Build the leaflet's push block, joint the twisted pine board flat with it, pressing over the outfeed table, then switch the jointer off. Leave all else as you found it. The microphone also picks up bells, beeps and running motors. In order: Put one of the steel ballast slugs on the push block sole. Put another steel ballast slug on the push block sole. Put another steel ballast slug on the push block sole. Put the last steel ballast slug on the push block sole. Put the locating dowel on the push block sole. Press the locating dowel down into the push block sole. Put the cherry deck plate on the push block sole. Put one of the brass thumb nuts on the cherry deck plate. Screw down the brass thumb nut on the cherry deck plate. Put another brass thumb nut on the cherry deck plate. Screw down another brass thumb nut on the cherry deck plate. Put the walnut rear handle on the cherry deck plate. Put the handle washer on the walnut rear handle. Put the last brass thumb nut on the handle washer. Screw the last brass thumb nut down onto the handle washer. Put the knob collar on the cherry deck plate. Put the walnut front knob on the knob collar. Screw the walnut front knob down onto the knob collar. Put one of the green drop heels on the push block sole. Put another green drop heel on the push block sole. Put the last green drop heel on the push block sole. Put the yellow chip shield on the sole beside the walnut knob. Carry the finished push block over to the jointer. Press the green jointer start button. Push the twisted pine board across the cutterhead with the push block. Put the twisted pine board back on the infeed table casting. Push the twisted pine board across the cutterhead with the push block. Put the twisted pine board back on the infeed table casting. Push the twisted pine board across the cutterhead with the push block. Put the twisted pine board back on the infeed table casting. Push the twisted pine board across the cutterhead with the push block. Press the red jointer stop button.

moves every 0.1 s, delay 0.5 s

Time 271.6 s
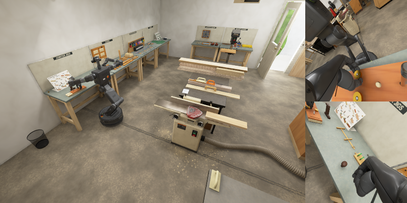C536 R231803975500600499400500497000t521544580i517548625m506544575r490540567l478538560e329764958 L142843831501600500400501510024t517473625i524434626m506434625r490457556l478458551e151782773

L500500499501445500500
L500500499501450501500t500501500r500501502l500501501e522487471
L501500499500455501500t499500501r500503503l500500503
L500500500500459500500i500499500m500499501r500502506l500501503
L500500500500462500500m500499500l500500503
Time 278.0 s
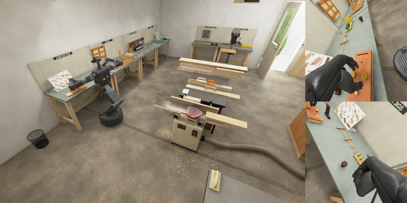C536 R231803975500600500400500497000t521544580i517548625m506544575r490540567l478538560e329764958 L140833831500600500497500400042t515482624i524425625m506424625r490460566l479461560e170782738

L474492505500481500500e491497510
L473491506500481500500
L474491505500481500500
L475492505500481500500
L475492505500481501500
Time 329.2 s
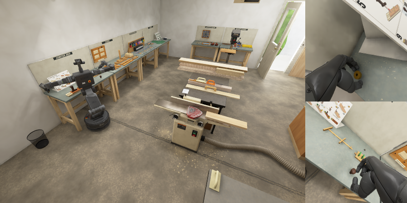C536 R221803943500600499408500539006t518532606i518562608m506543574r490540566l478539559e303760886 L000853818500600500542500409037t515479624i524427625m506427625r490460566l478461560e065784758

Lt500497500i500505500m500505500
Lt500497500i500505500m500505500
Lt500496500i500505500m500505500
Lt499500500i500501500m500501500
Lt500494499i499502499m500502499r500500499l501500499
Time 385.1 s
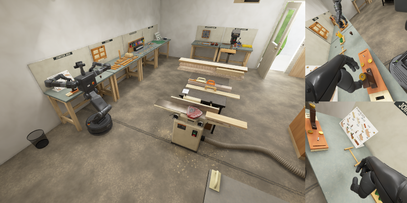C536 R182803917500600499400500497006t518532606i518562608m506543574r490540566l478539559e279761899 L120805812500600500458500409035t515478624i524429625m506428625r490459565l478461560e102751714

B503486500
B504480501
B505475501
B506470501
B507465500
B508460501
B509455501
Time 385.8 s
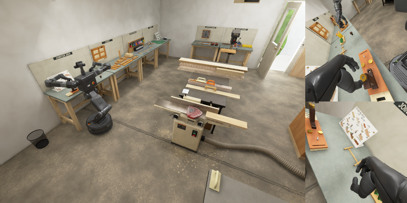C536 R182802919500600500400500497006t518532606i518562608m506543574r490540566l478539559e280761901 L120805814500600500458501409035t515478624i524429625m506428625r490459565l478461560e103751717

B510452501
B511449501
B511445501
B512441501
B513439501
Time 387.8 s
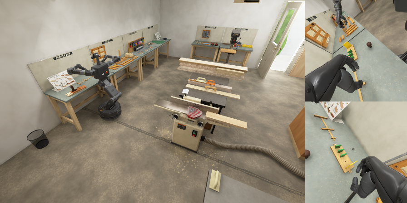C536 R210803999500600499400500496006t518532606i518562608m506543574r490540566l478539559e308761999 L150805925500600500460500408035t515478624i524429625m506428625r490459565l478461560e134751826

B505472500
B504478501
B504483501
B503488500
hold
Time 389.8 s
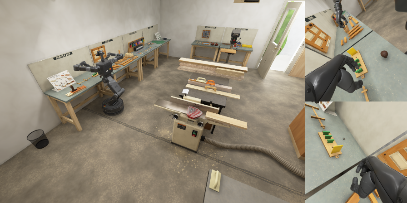C536 R218803999500600499400500495006t518532606i518562608m506543574r490540566l478539559e316761999 L158805960500600500461500408035t515478624i524428625m506428625r490459565l478461560e143751862

L470525538501483501500
L469526539501482501500
L469527539500482501500e502510547
L469527540500482501500e506510549
L469526539501482501500e508514547
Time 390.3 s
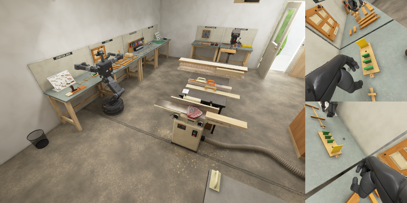C536 R218803999500600499400500495006t518532606i518562608m506543574r490540566l478539559e316761999 L145817977501600499486499401037t515479624i524427625m506427625r490459565l478461560e140752878

L470525538501482501500e511518547
L471524536501483501500e513524548
L476521530500486500500e515523542
L482515523500489500500
L489507512501494501500
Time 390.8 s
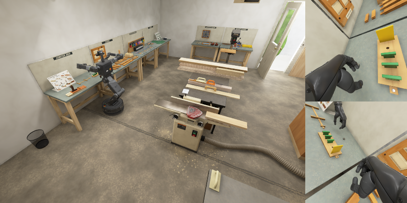C536 R218803999500600499400500495006t518532606i518562608m506543574r490540566l478539559e316761999 L130830998500600499516499401037t515479624i524427625m506427625r490460566l478461560e140758900

hold
hold
hold
hold
hold
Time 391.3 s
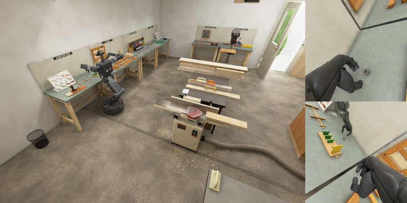C536 R218803999500600499400500495006t518532606i518562608m506543574r490540566l478539559e316760999 L118841999501600499541499409037t515479624i524427625m506427625r490460566l478461560e147768921

hold
L502498499
hold
hold
hold
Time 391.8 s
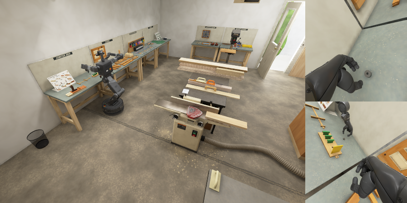C536 R218803999500600499400500495006t518532606i518562608m506543574r490540566l478539559e316760999 L117842999500600500543500410037t515479624i524427625m506427625r490460566l478461560e147769922

L504502502
L508506504
L511510506499500500500
L511513506
L508513504e504512506
L503513501e502515503
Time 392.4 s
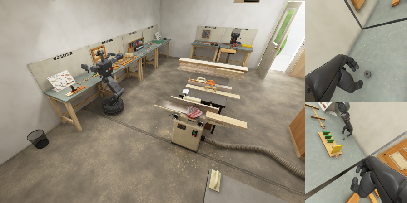C536 R218803999500600499400500495006t518532606i518562608m506543574r490540566l478539559e316760999 L117842999500600500543500410037t515479624i524427625m506427625r490460566l478461560e147769922

L500512499e501516501
L500512498e502513500
L500509498e502510500
L500505499e501510501
L501503499
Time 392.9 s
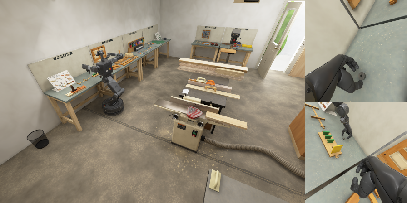C536 R218803999500600499400500495006t518532606i518562608m506543574r490540566l478539559e316760999 L121848999500600499543499410037t515479624i524427625m506427625r490460566l478461560e149772925

hold
hold
Lt500498500i500501500m500502500
R500499499 Lt500496500i500504500m500504500
hold
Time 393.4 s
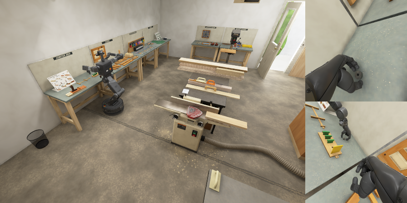C536 R218803999500600499400500495006t518532606i518562608m506543574r490540566l478539559e316761999 L121853999500600499543499410037t515479624i524427625m506427625r490460566l478461560e150778925

Lt500496500m500504500
Lt500496500i500503500m500504500
Lt500496500i500503500m500504500
Lt500495500i500503500m500504500
Lt500495500i500503500m500504500
Lt500495500i500503501m500504500
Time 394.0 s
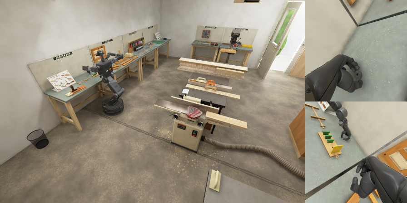C536 R218803999500600499400500495006t518532606i518562608m506543574r490540566l478539559e316761999 L121853999500600499543499410032t515477624i524430625m506431625r490460566l478461560e149779925

Lt500499500i500503501m500499500
Li500504501m500499500
Li500506500
hold
Lt500492498i499503498m500503499r500500499l501500499
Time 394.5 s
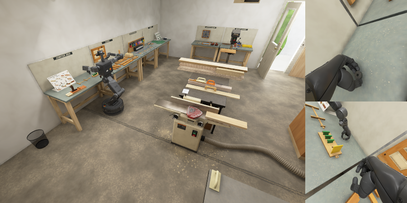C536 R218803999500600499400500495006t518532606i518562608m506543574r490540566l478539559e316761999 L121853999500600499543499410024t515474625i524434625m506436625r490460566l478461560e149779925

Lt501486497i499505498m500505498r500500497l501500497
Lt502483495i498506497m500507497
Lt502485496i498507498r500500497l501500497
Li498508497r500500497l501499497
L500500499i499508498
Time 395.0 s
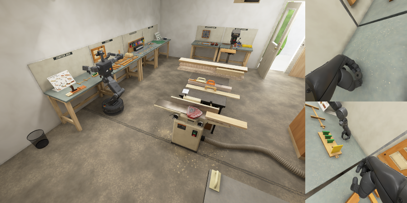C536 R218803999500600499400500495006t518532606i518562608m506543574r490540566l478539559e316761999 L121853999500600500543500410022t515475625i524439626m506435625r490460566l478461560e149779925

Lr500500497l500500498e501506499
Lt501486496r500499497l500500498
hold
hold
Lr500499498l500499498
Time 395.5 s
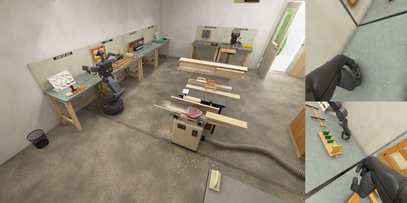C536 R218803999500600499400500495006t518532606i518562608m506543574r490540566l478539559e316761999 L121853999500600500543500410019t515471624i524438625m507436625r490460562l479460555e149779925

hold
L500497499
L501493498r500499499l500499499
L501488493500501500500t500488497i499506498m499506498
L502485485500502500500t500490497i499505498m499505498r500499499
L504487468501506500500r499499499
L506490452501509500500t501490498
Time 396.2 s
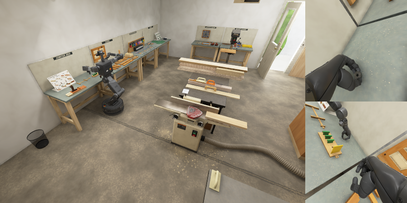C536 R218803999500600499400500495006t518532606i518562608m506543574r490540566l478539559e316761999 L121853999500600500543500410019t515471624i524439626m507436625r490459557l478459551e149780924

L507493443500510500500t501489498
L508493442500510500500t501487497i499506498m500506498r500499500
L509494442500511499500t501486496e490490445
L508493441500511499500t501485496i499507498m500507498
L508494442499511499500
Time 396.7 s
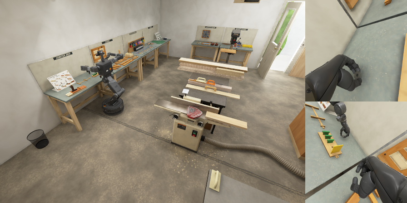C536 R218803999500600499400500495006t518532606i518562608m506543574r490540566l478539559e316761999 L123848999500600500538500407019t515472624i524439625m506436625r490458556l478458551e145776917

L508493442499511500500
L508494441500511500500i498507498
L508494441500511499500e511497444
L508494441499511499500e514496448
L507494443499511499500
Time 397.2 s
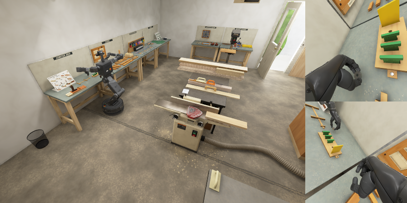C536 R218803999500600499400500495006t518532606i518562608m506543574r490540566l478539559e316761999 L126845982500600500521500402019t515471624i524439625m506436625r490457556l478458551e138771887

L507494442500511500500
L507495442500511500500
L507494442500511500500
L507495442499511499500
L507494443499511499500
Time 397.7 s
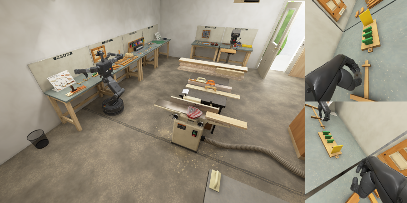C536 R218803999500600499400500495006t518532606i518562608m506543574r490540566l478539559e316761999 L129843956499600500504500400019t515471624i524439625m506436625r490457556l478458551e141769859

L507495442499511499500e532499464
L507494442500511499500e533497467
L507495442500511499500
L507495442500511500500
L507495442499511500500
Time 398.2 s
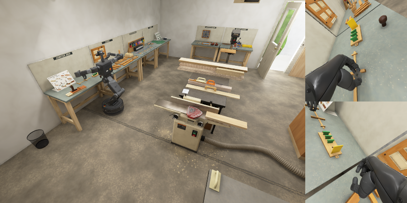C536 R218803999500600499400500495006t518532606i518562608m506543574r490540566l478539559e316761999 L133840924499600500484500401019t515471624i524439625m506436625r490457556l478458551e154771835

L507494443499511499500
L506494444499511499500
L506495443499511499500
L506495442499511500500
L506495443500510500500t502486496m500508496
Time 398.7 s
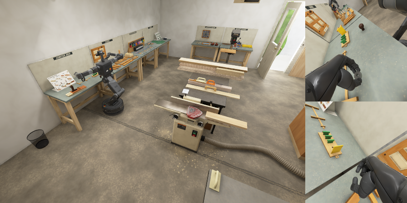C536 R218803999500600499400500495006t518532606i518562608m506543574r490540566l478539559e316761999 L136837895499600501465500406019t515471624i524439625m506436625r490457556l478458551e171770818

L506494445500510499500e522502490
L505495453499509499500e516502493
L503497465499507499500e510502495
L500498481e505500498
Lt500488497i499506498m500506498
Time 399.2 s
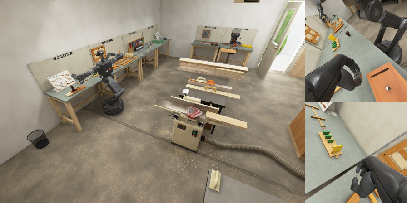C536 R218803999500600499400500495006t518532606i518562608m506543574r490540566l478539559e316761999 L140834870499600500450500413019t515471624i524439625m506436625r490457556l478458551e186770809

Lt500490498i499505499m500505499
L499499501499500500500
Lm500505498
hold
hold
